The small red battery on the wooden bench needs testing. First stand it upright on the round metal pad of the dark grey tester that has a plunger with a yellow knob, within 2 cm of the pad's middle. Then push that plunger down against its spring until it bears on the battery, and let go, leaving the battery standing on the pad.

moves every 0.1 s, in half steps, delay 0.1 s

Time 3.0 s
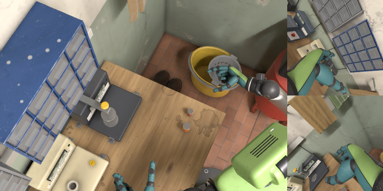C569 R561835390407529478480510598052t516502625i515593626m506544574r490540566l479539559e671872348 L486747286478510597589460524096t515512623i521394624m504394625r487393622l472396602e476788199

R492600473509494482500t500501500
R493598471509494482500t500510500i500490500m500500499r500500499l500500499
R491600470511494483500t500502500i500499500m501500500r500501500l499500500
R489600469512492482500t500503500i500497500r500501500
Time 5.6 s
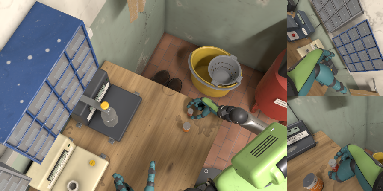C569 R543886375421557477471499596026t515519624i515575626m506544574r490541566l479539559e662883326 L486747286478510597589460524096t515512623i521394624m504394625r487393622l472396602e476788199

Rt500512500i500487500
Rt500501500i500497500
Rt500505499i500494498m500500499r500500499l500500499
Rt501509498i502490497m500500497r500500497l501500497
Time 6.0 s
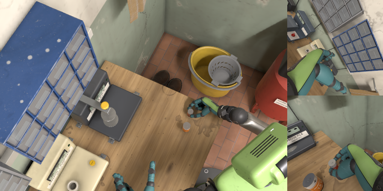C569 R543886375421557477471499596014t515526624i515565626m506544574r490540566l479539559e662883326 L486747286478510597589460524096t515512623i521394624m504394625r487393622l472396602e476788199

R500496500t501513497i502488497
R500490500m500500497r500500497
R498478499m500500497r500500497l501500497e500498513
R496464500i501489497m500500497
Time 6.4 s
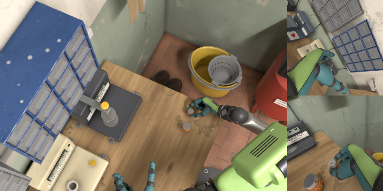C569 R543884375421557477471499596011t515528624i516564625m506544570r490540562l479539556e662883327 L486747286478510597589460524096t515512623i521394624m504394625r487393622l472396602e476788199

R490456501m500500497r500500497
R481454501m500500497r500500497l500500498
R478464499
R482478499m500500497r499501497l500501498
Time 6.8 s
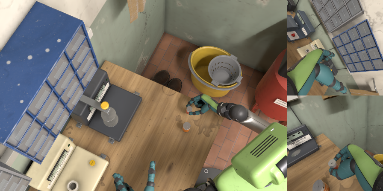C569 R539875375421557477471499596011t515528624i516564625m506544566r491540559l479539553e656884331 L486747286478510597589460524096t515512623i521394624m504394625r487393622l472396602e476788199

R488490501
R496496500499500502500m500500497l500501499
hold
Rm500501498r500501499l500501499
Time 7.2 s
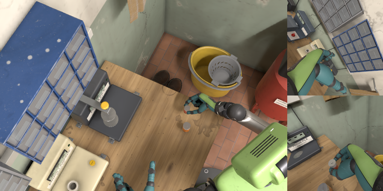C569 R538874375421557477471500596011t515528624i515564625m506544563r490541557l479540552e655884331 L486747286478510597589460524096t515512623i521394624m504394625r487393622l472396602e476788199

hold
R493500501
R482500499
R462500498r500502499l500501500
R440500497
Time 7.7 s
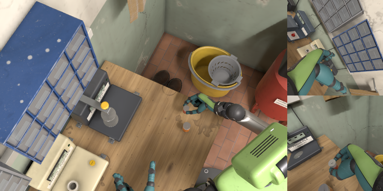C569 R535874375421557477471500596011t515528624i515564625m506545562r490542556l478541551e650885332 L486747286478510597589460524096t515512623i521394624m504394625r487393622l472396602e476788199

R417500498501498498500e425502530
R399500498e426488562
R392498498e427478577
R390498498500498500500e417476562
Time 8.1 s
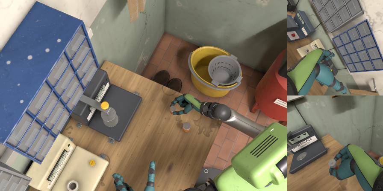C569 R519874374422557476470500595011t515528624i515564625m506545562r490543556l478542551e638885338 L486747286478510597589460524096t515512623i521394624m504394625r487393622l472396602e476788199

R390500498e406480531
R388500497e399482509
R391500496500500500500e405472517
R389498495500498500500e412456541
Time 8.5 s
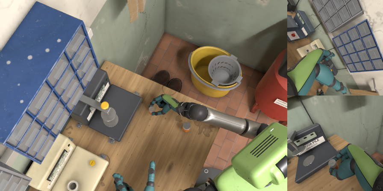C569 R492874374422557475469500595011t515528624i515564625m506545562r490543556l478542551e613878348 L486747286478510597589460524096t515512623i521394624m504394625r487393622l472396602e476788199

R394500495e419442554
R398502491e422436549
R405504487500500500500e423434538
R410504481e424432527
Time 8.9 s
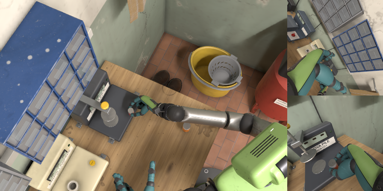C569 R469875372422557474468500595011t515528624i515564625m506545562r490543556l478542551e596865358 L486747286478510597589460524096t515512623i521394624m504394625r487393622l472396602e476788199

R421506478e430436517
R436508479e439444508
R451510485e453456499
R469514490e469474495
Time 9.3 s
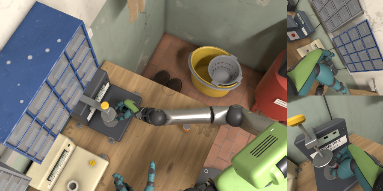C569 R453876367423558474468500595011t515528624i515564625m506545562r490543556l478542551e583853360 L486747286478510597589460524096t515512623i521394624m504394625r487393622l472396602e476788199

R485516494e484486496
R494514499e495492502
R498510499e498494504
R500506500
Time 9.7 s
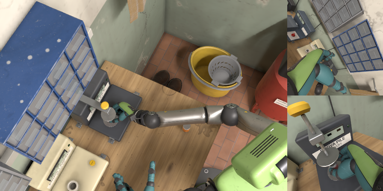C569 R450879366422557474468500595011t515528624i515564625m506545562r490543556l478542551e580850360 L486747286478510597589460524096t515512623i521394624m504394625r487393622l472396602e476788199

hold
hold
R500506500
R502508501t501508498i501492498e500494504
Rt500503499i500497499e499494506
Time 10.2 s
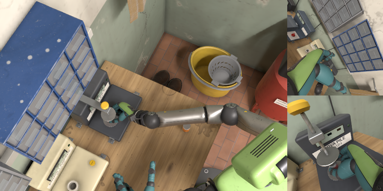C569 R450880366422557474468500595011t516528624i516564625m506545562r490543556l478542551e580850361 L486747286478510597589460524096t515512623i521394624m504394625r487393622l472396602e476788199

Rt500499500i500501500
R500508500t499499500
Rt499498500i500502500
Rt499498500i500502500
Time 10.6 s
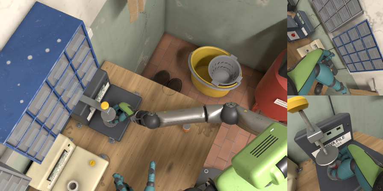C569 R450881366423558474468500595014t516526624i516565625m506545562r490543556l478542551e580849361 L486747286478510597589460524096t515512623i521394624m504394625r487393622l472396602e476788199

Rt500495500i500506500m500499502r500499501l500499501
Rt500496500m500499506r500499502l500500503
Rm500500507r500498506l500499504
Rt499499500m500500506r500499504l501498506
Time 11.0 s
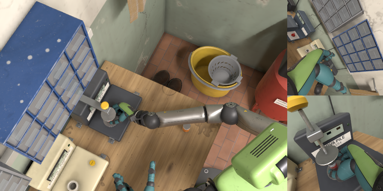C569 R450881366423558474468500595021t516522624i516571625m506544567r490542558l478542553e580849361 L486747286478510597589460524096t515512623i521394624m504394625r487393622l472396602e476788199

R502498501t499498500i499502500m500500506r500498506
R510498503i499502500m500499504r500499505l500499502
R523496508t500498500i500502500m500499503l500500502e520496527
R542494516t500496500i500504500m500500502e539486550
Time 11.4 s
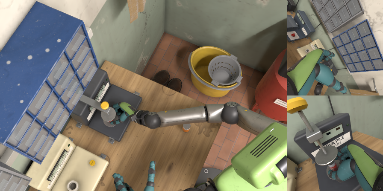C569 R452880367423558474468500595023t515520624i515573625m506543573r490540565l478540558e582849363 L486747286478510597589460524096t515512623i521394624m504394625r487393622l472396602e476788199

R558486522t500498500i500502500r500500501e553484562
R561474526t500496500i500504500e555472566
R553460524t500497500l501499501e547462560
R533440520e529458547
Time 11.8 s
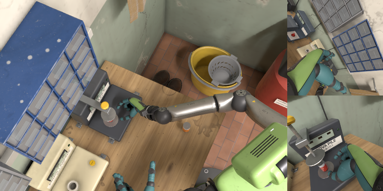C569 R464875372422558474468500595029t515517624i515577625m506544574r490540566l478540559e593844376 L486747286478510597589460524096t515512623i521394624m504394625r487393622l472396602e476788199

R512420516e511454535
R497404514e498444529
R491398513e489440524
R488394514e486432522
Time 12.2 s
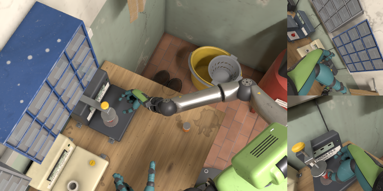C569 R465855375423558474468500595031t515516624i515578625m506544574r490540566l479539560e594832383 L486747286478510597589460524096t515512623i521394624m504394625r487393622l472396602e476788199

R487394511e485406524
R485398510e483386523
R482406508e483402511
R471428503499500502500e474440493
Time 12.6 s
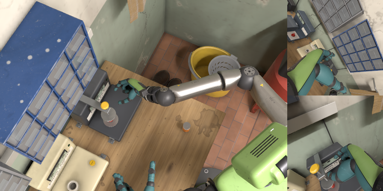C569 R462834377423558474468500595031t515516624i515578625m506544574r490540566l479539560e590811387 L486747286478510597589460524096t515512623i521394624m504394625r487393622l472396602e476788199

R462456495e465468481
R450480487e454484471
R448502483
R457520486
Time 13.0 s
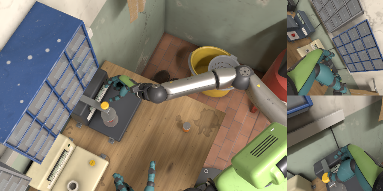C569 R454828376422557473468501595031t515516624i515578625m506544574r490540566l479539560e584807383 L486747286478510597589460524096t515512623i521394624m504394625r487393622l472396602e476788199

R473534492
R488542496
R498546499
R500542500e501518498
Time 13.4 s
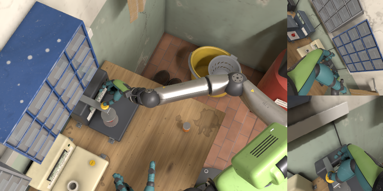C569 R448836374422557473468500595030t516516624i515578625m506544574r490540566l479539560e578813378 L486747286478510597589460524096t515512623i521394624m504394625r487393622l472396602e476788199

R500536500
R500526500
R500522500t498499500
R500514500t497499500
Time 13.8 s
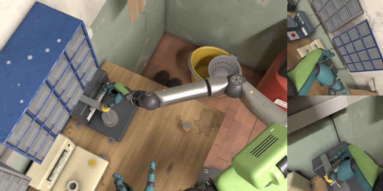C569 R449842374422557473468501595030t517516624i515578625m506544574r490540566l479539560e578815378 L486747286478510597589460524096t515512623i521394624m504394625r487393622l472396602e476788199

Rt496499500
Rt495499500
hold
R500502500t494499500
R500492500t494498500
R499480502t493498500
